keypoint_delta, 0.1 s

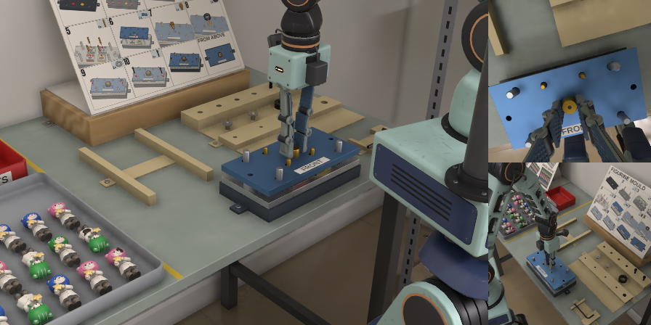R 100 548 1083, -1 100 0, 73 0 68, 23. Base. Camera 1436, 1 48 88, 100 -2 0

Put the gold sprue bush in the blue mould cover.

R500502500516501515484501485 B500500500
